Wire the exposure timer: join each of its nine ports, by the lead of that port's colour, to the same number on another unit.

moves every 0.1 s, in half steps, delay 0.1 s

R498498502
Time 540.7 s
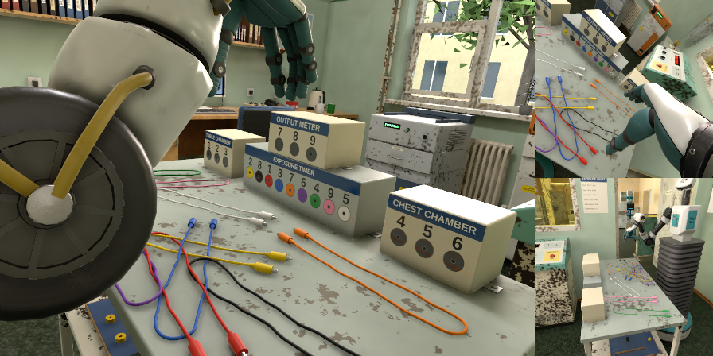C516 R495502360500600500570500571096t515488623i521606624m504606625r487607622l472604602e471515293

Rm500498500
Ri498500500m500481499r500489501l500498501
R496496500i496500500m500456485r500458494l502476507
Ri495500500m502445462r502436467l506446496
Rm502458456r503449447l507439468
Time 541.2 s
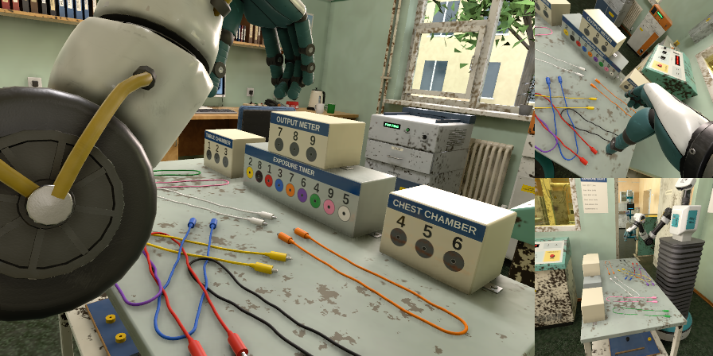C516 R495502360500600500570500571086t515488623i518605624m504573618r487578620l473590608e471515293

Ri498500500m502482468r502476456l504462454
Rl502488463
Rm500499494l500500483
Rm500500496r500501495l501500494
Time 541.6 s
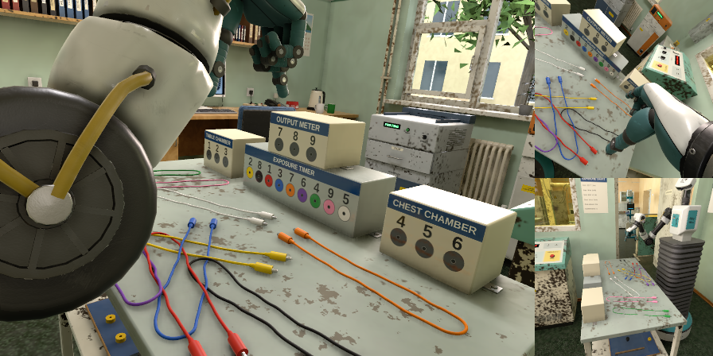C516 R495502360500600500570500571072t515488623i516605624m506544579r490540571l478539565e471515293

R498504502r500500498
R498518502m500500498r500500498e502518496
R498536500r500500498e504538494
R496550500r500500498e506552495
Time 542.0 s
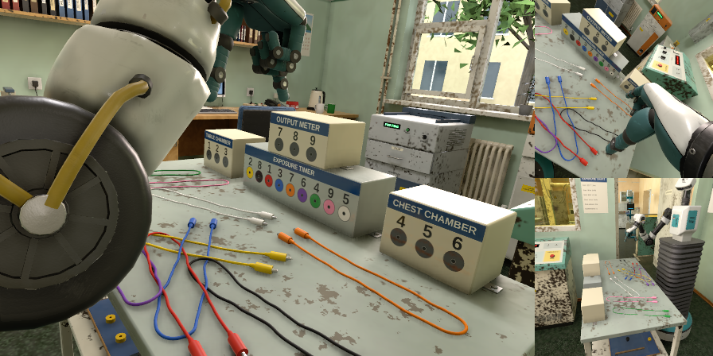C516 R495505360500600500571500571072t515488623i516605624m506544574r490540568l479539560e471516293

R498548500e508550495
R498536502e512542501
R498518502e514526501
hold
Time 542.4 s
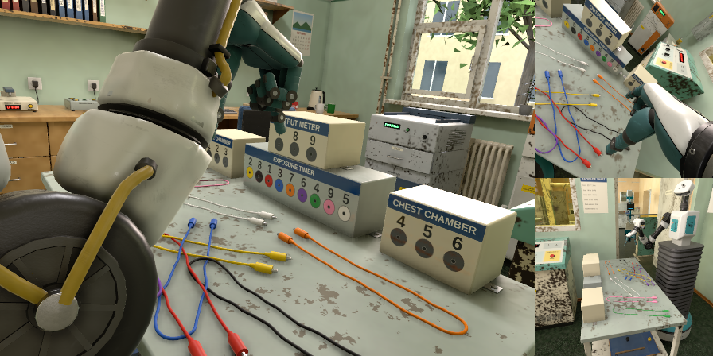C516 R495514360500600500570500571072t515488623i516605624m506544574r490540566l479539559e471526292

hold
hold
hold
hold
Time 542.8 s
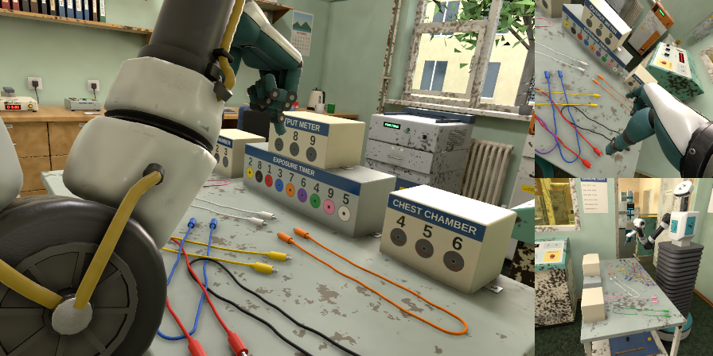C516 R495514360500600500570500571072t515488623i516605624m506544574r490540566l479539559e472527293

B500500501
B499501509
B498502523
B496504539
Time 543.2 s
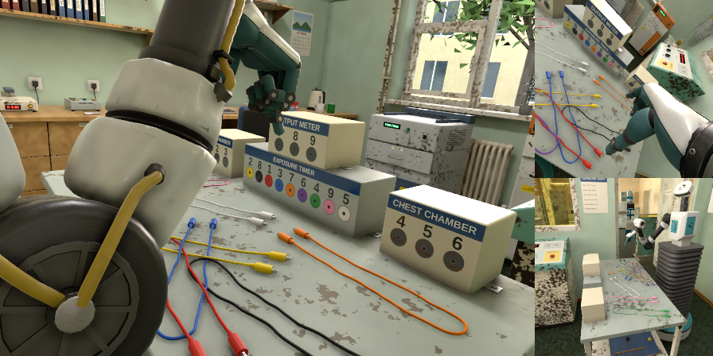C516 R494515362500600500569500572072t515488623i516605624m506544574r490540566l479539559e472527294

B495505553
B494507564
B493507571
B492508576
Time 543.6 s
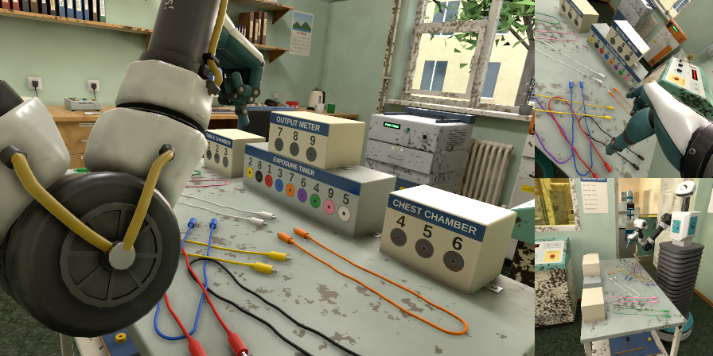C516 R482515378500600500557500582072t515488623i516605624m506544574r490540566l479539559e471527306

B493507575
B493507572
B494506565
B494505555
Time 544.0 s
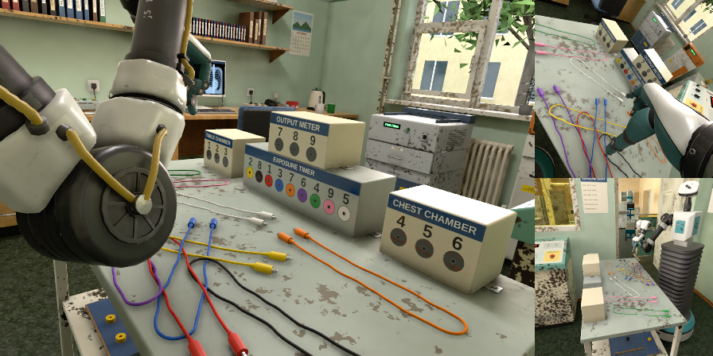C516 R462515395500600500539500592072t515488623i516605624m506544574r490540566l479539559e466527322

B496504542
B498503526
B499501511
hold
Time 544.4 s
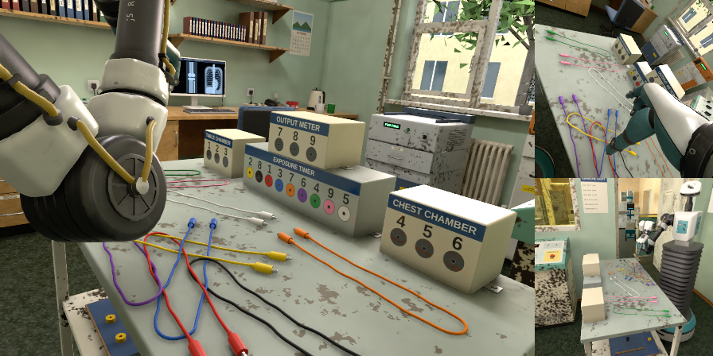C516 R450515402500600500529500596072t515488623i516605624m506544574r490540566l479539559e462527332

hold
hold
hold
hold
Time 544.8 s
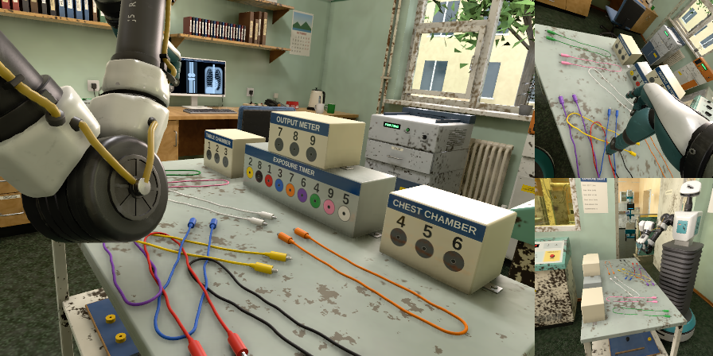C516 R451515402500600500529500596072t515488623i516605624m506544574r490540566l479539559e462527332

hold
R496498502502500502500
R494498505504502504500
R489498509505502506500
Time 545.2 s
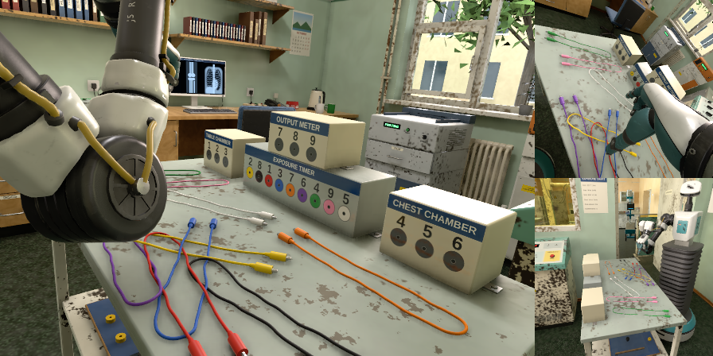C516 R450515402499600501529499596072t515488623i516605624m506544574r490540566l479539559e462527332

R485498515507502511500
R480500520509502515500
R476500524510504519500
R472498528512506523500
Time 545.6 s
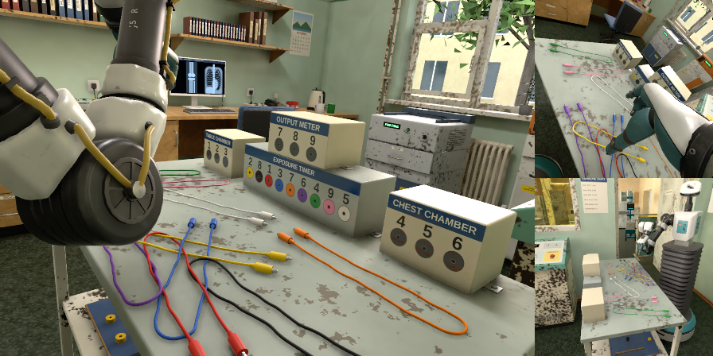C516 R447515406491599506530497595072t515488623i516605624m506544574r490540566l479539559e461528331

R469496531514508527500
R465494533515508533500
R463494535517508538500
R461492537517510542500
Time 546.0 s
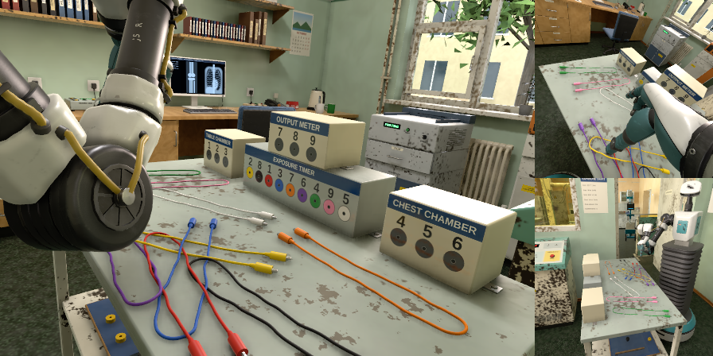C516 R441515412474596514535495593072t515488623i516605624m506544574r490540566l479539559e458529331

R458488541516512548500
R458482543517514554500
R460478541517516558500
R465474539515518563500
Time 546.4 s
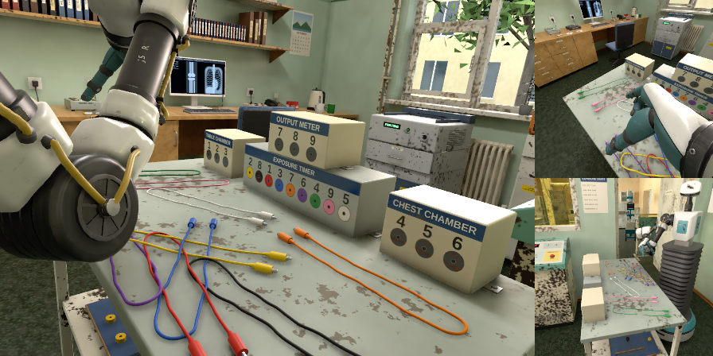C516 R432512420447580528544498590072t515488623i516605624m506544574r490540566l479539559e455531330

R468470541514518571500
R475468540514520575500
R485466539511522581500
R497464538509524585500
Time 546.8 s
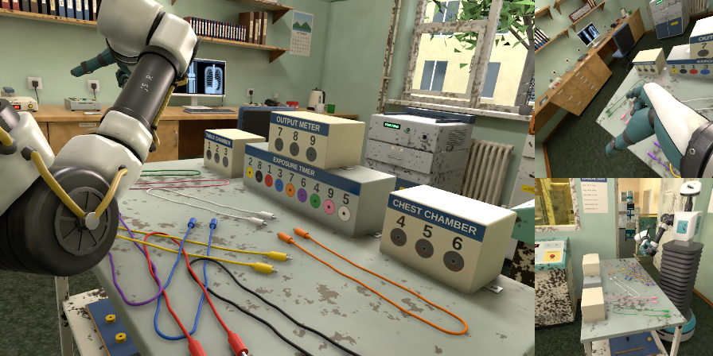C516 R425505430419539544553516583072t515488623i516605624m506544574r490540566l479539559e451533328

R511464537508526591500
R527466534508528597500
R543470532505528601500
R560470529507528605500
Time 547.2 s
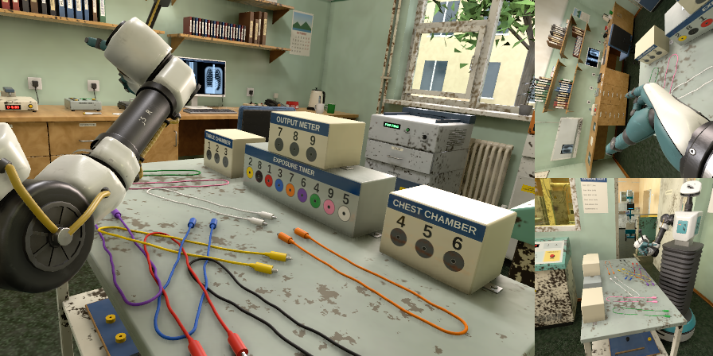C516 R429496439421483560548545575072t515488623i516605624m506544574r490540566l479539559e446536325

R578468525509528609500
R595466516512526613500
R610460509518526618500
R624458501522524622500
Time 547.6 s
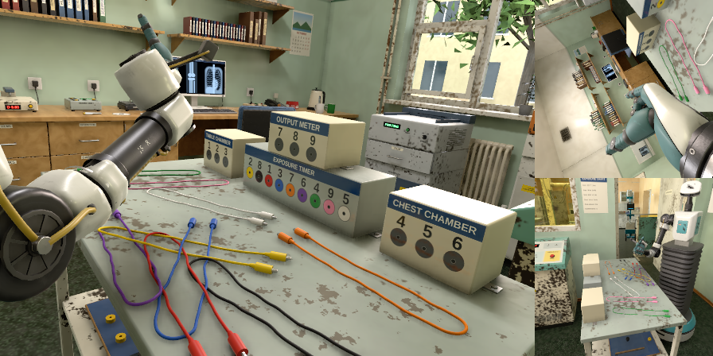C516 R448488443467434567516566573072t515488623i516605624m506544574r490540566l479539559e442537324

R635460493528522623500
R640468486534520623500
R636480482538518624500e502490526
R630494477542516624500e508488527
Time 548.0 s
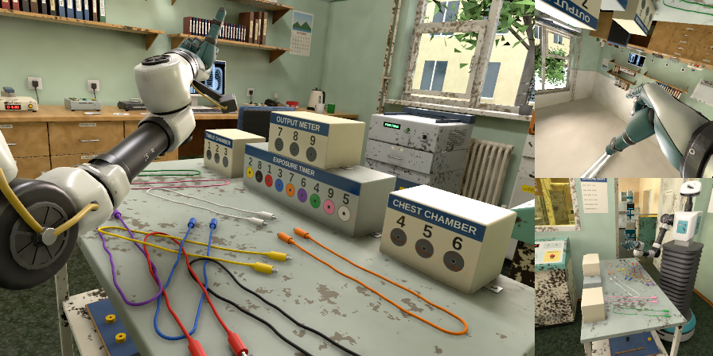C516 R478482442540425553477547585072t515488623i516605624m506544574r490540566l479539559e442536327

R622506476544514620500
R612520477546514618500
R596532480546514616500
R580544485548516615500
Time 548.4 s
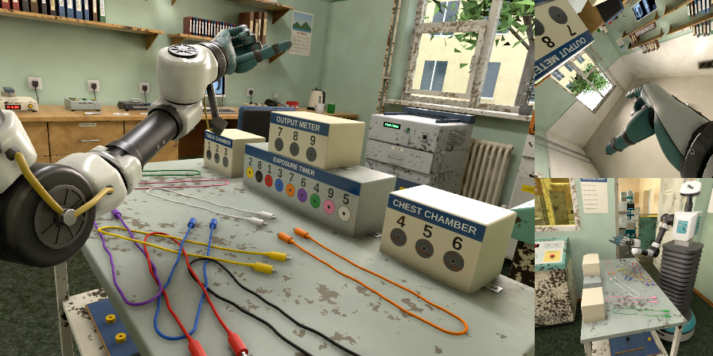C516 R505487437591470529467493594072t515488623i516605624m506544574r490540566l479539559e444534332

R563554489547516608500
R547560492545518604500
R532562497544520600500
R516560501540522598500
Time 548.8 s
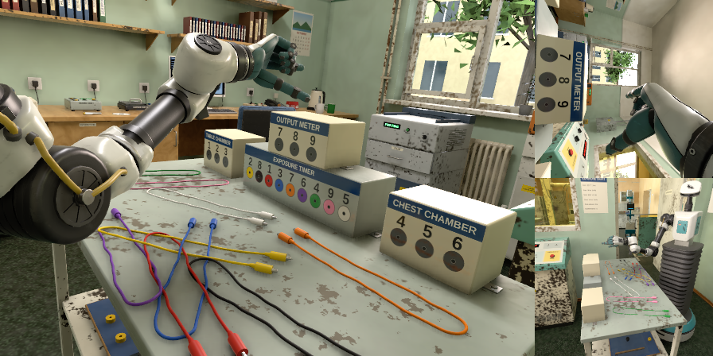C516 R517500434594527520495454588072t515488623i516605624m506544574r490540566l479539559e445531338

R504560504536522593500
R492556505533524589500
R483554507527526585500
R475548506523524578500
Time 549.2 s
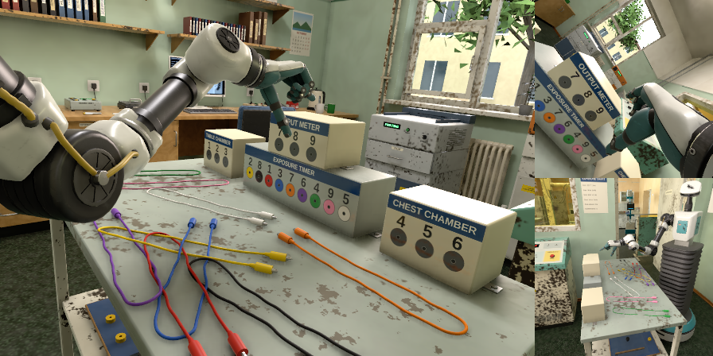C516 R517517435557579522548446569072t515488623i516605624m506544574r490540566l479539559e447527343

R467542507520524574500
R463536505516526570500
R461528507511524563500
R461526505507522557500
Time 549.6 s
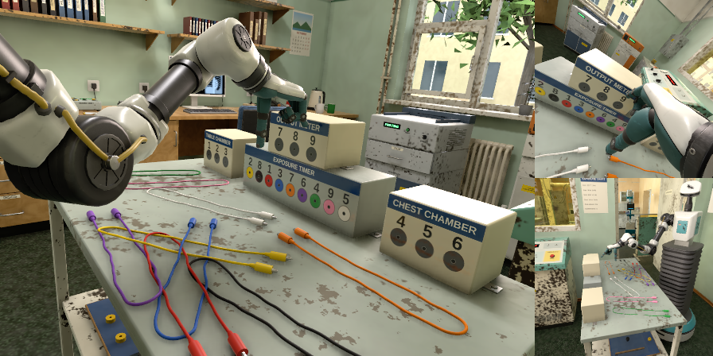C516 R509527437516595527581471552072t515488623i516605624m506544574r490540566l479539559e448524347

R461520505506522551500
R464516503504520547500
R464512501502518542500
R468508499499516536500
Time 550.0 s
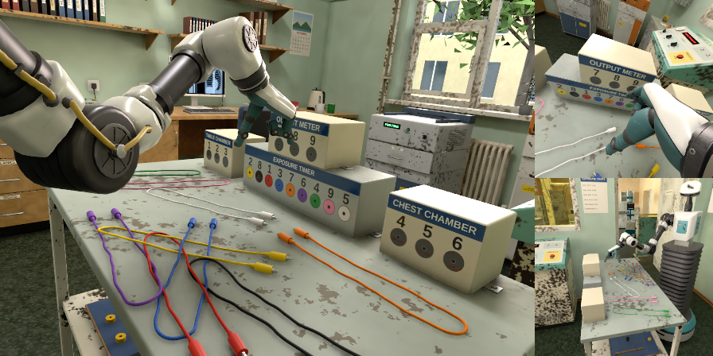C516 R501532438487594531592500539072t515488623i516605624m506544574r490540566l479539559e449522350

R470506499497512532500
R474502500498510526500
R478500498498510522500
R482498498499508516500
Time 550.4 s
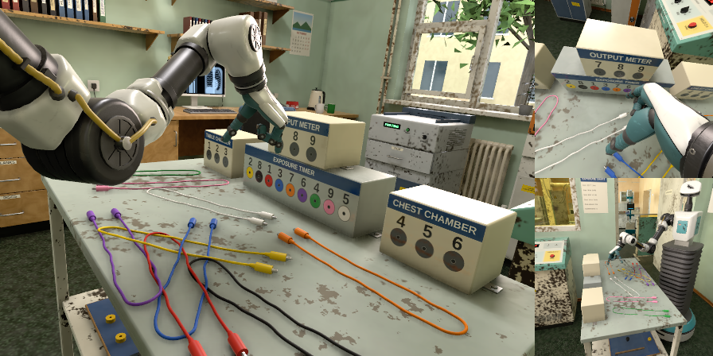C516 R495534439470590532593521530072t515488623i516605624m506544574r490540566l479539559e450520352

R486498499499504512500
R490498499499502506500
hold
hold
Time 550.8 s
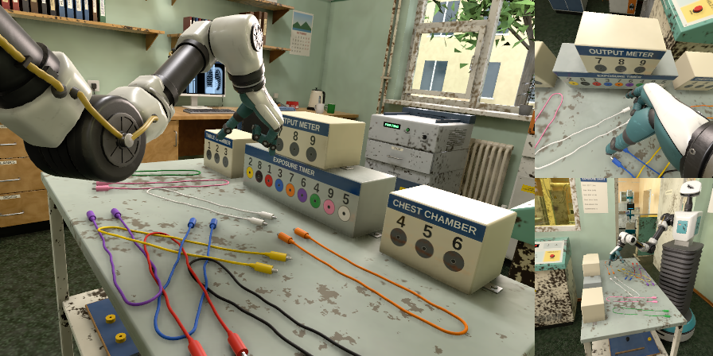C516 R493534439464588532592528527072t515488623i516605624m506544574r490540566l479539559e450519352

hold
hold
hold
R496494498
R496492498
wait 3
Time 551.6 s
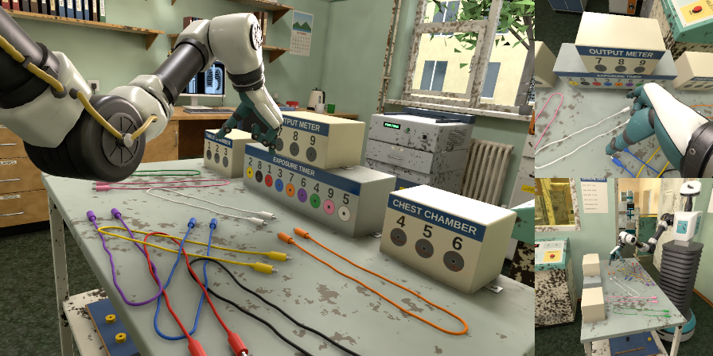C516 R493534438465588532592527527072t515488623i516605624m506544574r490540566l479539559e450519353

R496522498t500508502i500493502
R496550498t500512501i500489501
R496584498t500511501i500488501
R498596500500500500500t500510498i500488495
R498604498t500509493i500488488
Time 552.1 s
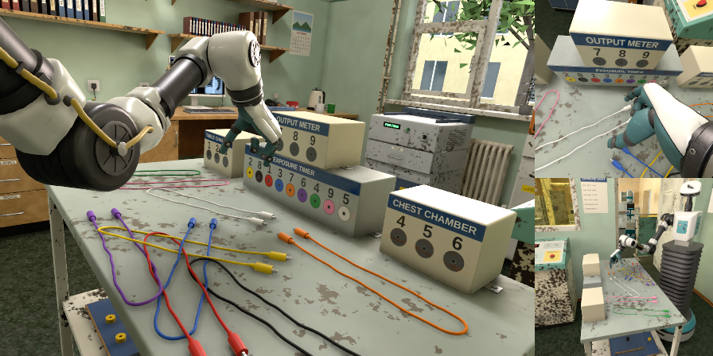C516 R493543438465588532592527527055t515499625i516594625m506544574r490540566l479539559e449522350

R498596498t500512486i500487483
R496574498t501511484i501490487
R496554498t501512488i501490493
R498526498t501513494i501490498
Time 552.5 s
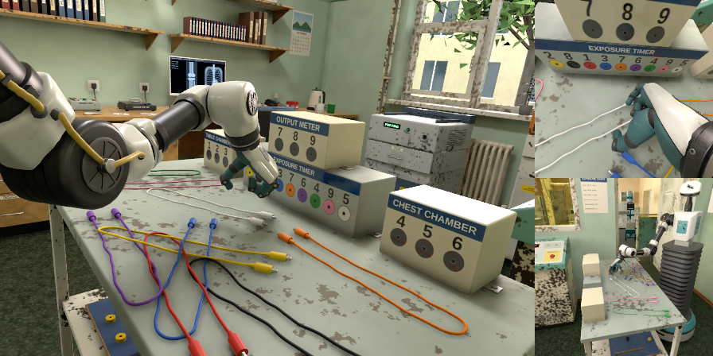C516 R492562438464588531592528527033t516513612i516578609m506544574r490540566l479539559e447525346

Ri501490500
Rt501509499i501495500
Rt500502500i500499500
Rt500501499i501495498m500500499r500501499l500500499
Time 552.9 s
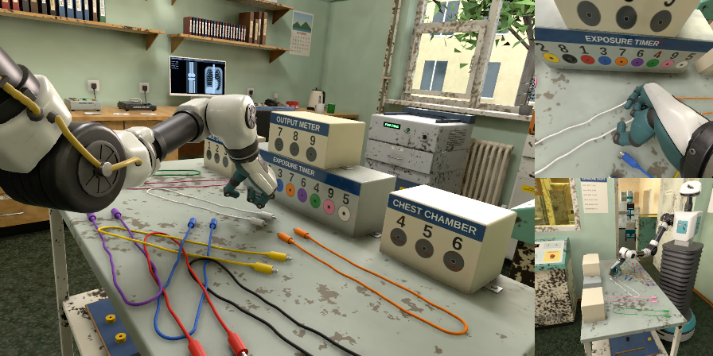C516 R493566438464588532592528527015t517525606i517567608m506544574r490540566l479539559e447526346

Rt500499500i500498500m500500501r500501500l500501500
Rt500502500m500500501
Rt501508498i501493498m500500499r500500499l500500499
R492500505t500501500i500499500m501500500r500499500l500499500
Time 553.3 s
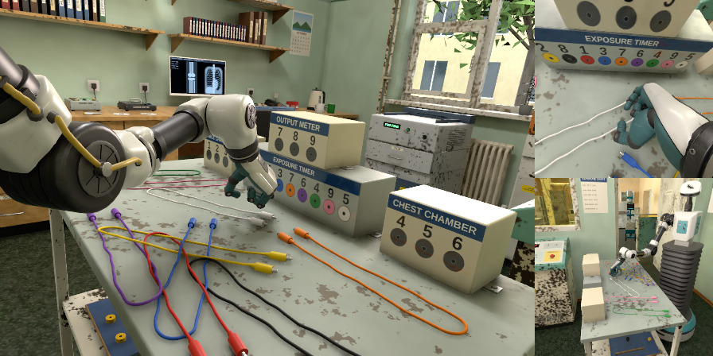C516 R493566438464588532592528527012t517527606i518565607m506543574r490540566l479540559e447526346

R485504515i499501501m501500500
R480508524t500497501m500500501r500500501
R478508528t500499501
R478514528i500501500
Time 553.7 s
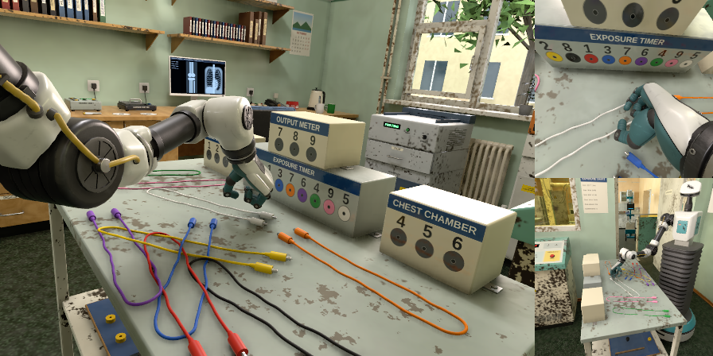C516 R491567441464588532592528527010t517529606i518564608m507543574r490540566l478539559e445524348

R480518524
R485520515
R492518505
R498514500
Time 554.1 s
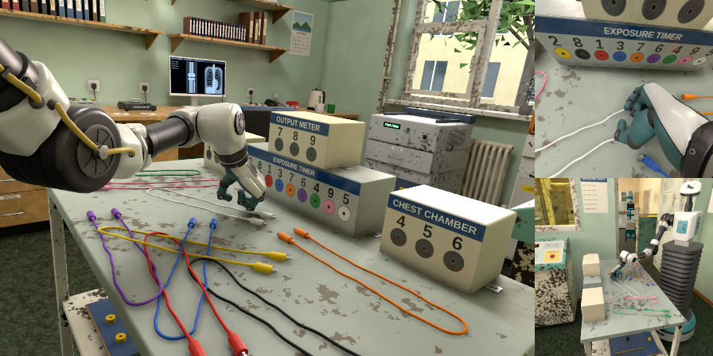C516 R487571446464588532592528527011t517529607i518565608m506543574r490540566l478539559e443522352

R498508498
R498502500
hold
hold
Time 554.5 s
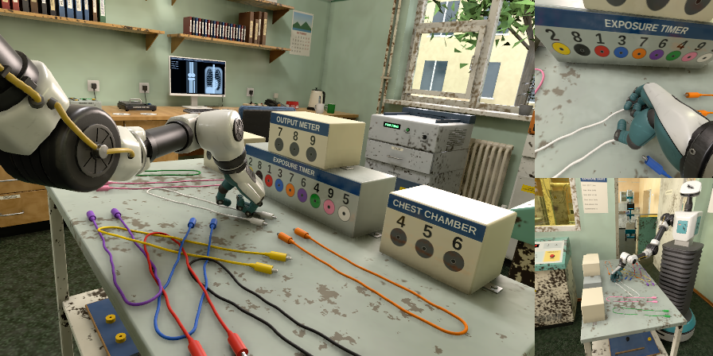C516 R487574446464588532592528527011t517529607i518565608m506543574r490540566l478539559e443522352

hold
hold
R498500498
R498502498
R498502498
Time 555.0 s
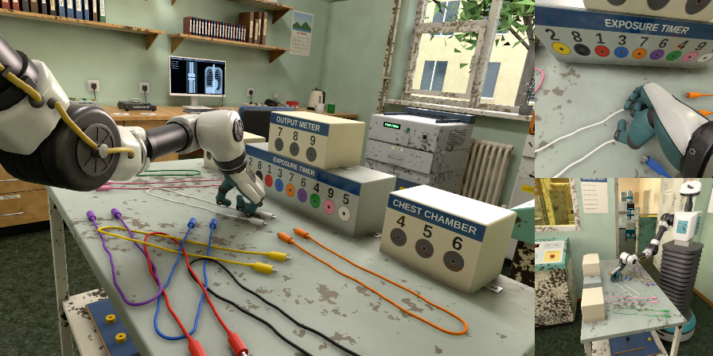C516 R487574446464588532592528527011t517529607i518565608m506543574r490540566l478539559e443522352

R496504498
R498496498
hold
Ri499501501
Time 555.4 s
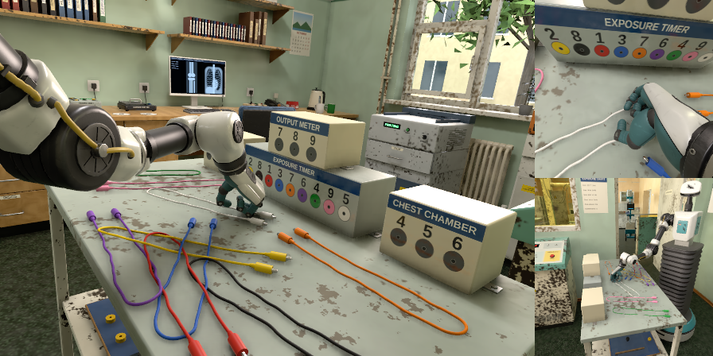C516 R487574446465588532592527527010t517529607i518564607m506543574r490540566l478539559e443522352

hold
Ri499501501
hold
R492498497
R486500497
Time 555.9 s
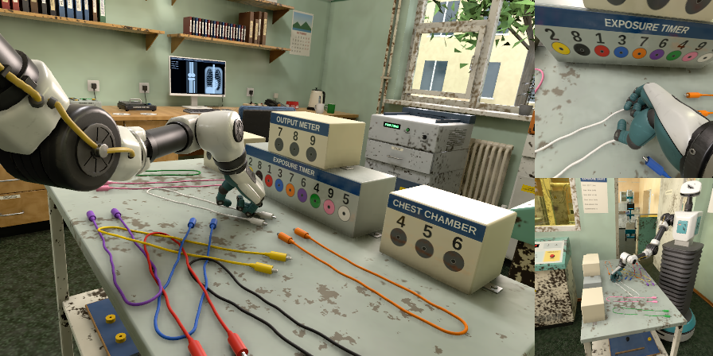C516 R487574446465588532592527527010t517529607i517565608m506543574r490540566l478539559e443522352

R474500498i499501500
R462500497502500502500
R448500498
R440500497
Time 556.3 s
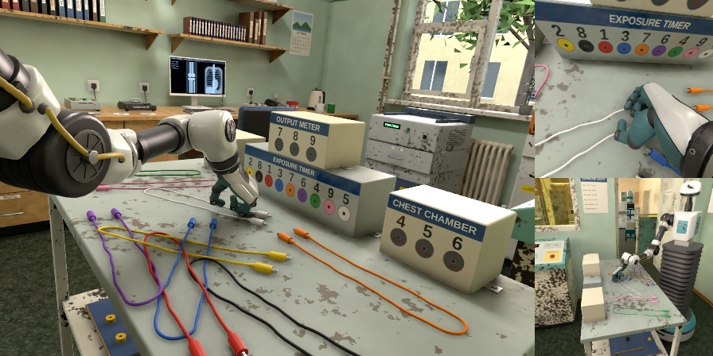C516 R482574446464588533592528527011t517529607i517565608m506543574r490540566l478539559e440523351

R434500496500500500500
R430500496
R434498496
R446498497
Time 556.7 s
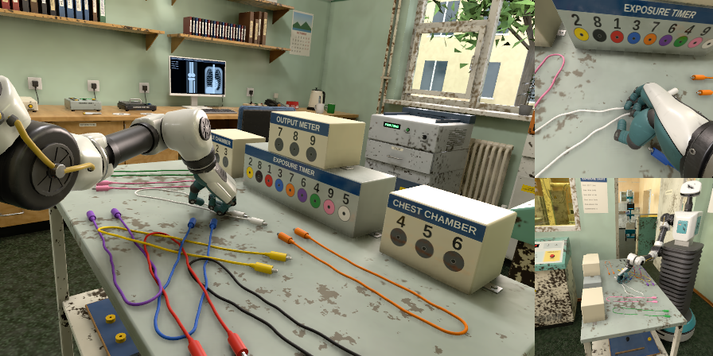C516 R470574445465588533592527527011t517529607i517565607m506543574r490540566l478539559e432526349

R464492497
R480482498
R492468499i500500501
R498454500i500499500
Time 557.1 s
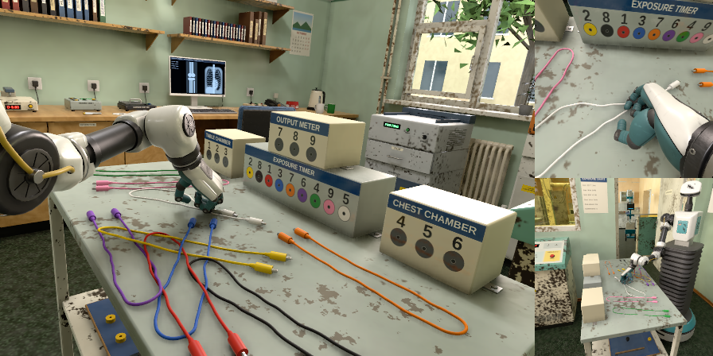C516 R464573445464588532592528527011t517529607i517566608m506543574r490540566l478539559e427527348

R498452500
R498458500
R496474500
hold
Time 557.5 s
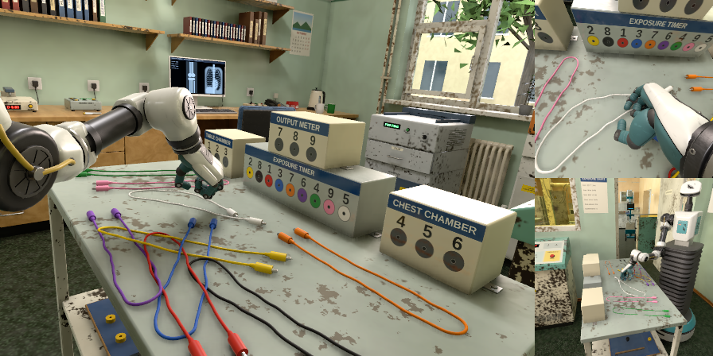C516 R464565445464587533592528527011t517528607i517565608m506543574r490540566l478539559e426527349

hold
R498496498
hold
R500494498t500495500i500505500
R504482494
R511468489
R516452481
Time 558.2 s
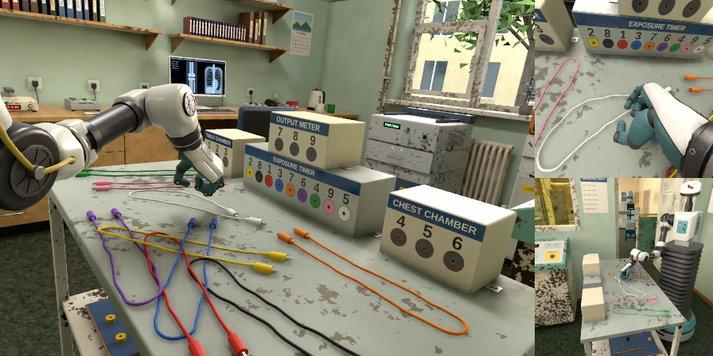C516 R465563445464588533592528527016t517525607i517569608m506543574r490540566l478539559e426527349

R518444477
R518448481
R513462487
R507478493
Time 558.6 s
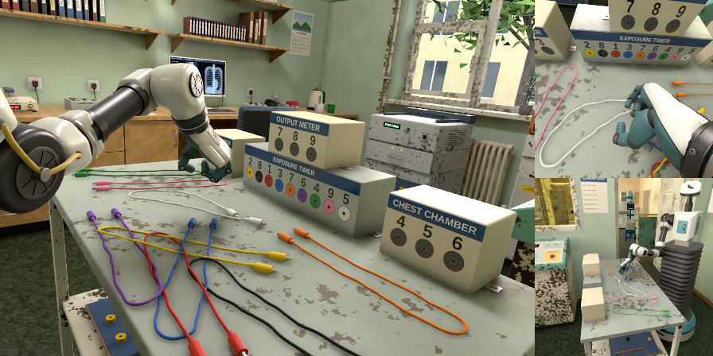C516 R468554441464587533592528527018t517524607i517570608m506543574r490540566l478539559e429527348

hold
hold
hold
B503500500
B512501500
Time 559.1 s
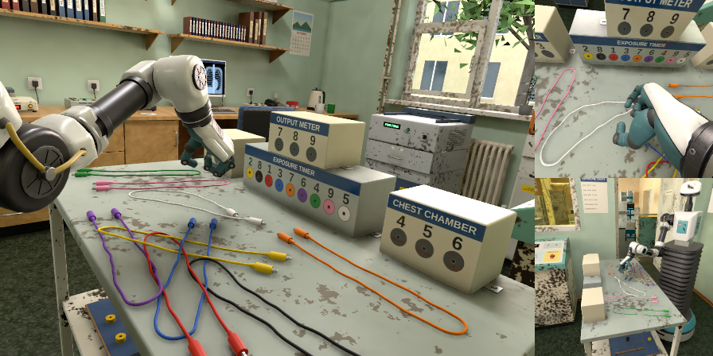C516 R470551440464587533592528527018t517524607i517570608m506543574r490540566l478539559e430527348

B523502500
B532502500
B535502500
B533502500
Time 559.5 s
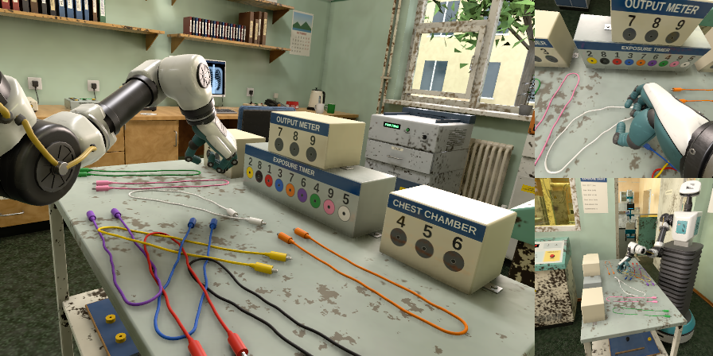C516 R471551447464587533592527527018t517524607i517570608m506543574r490540566l478539559e431527356

B524502499
B512501499
hold
hold
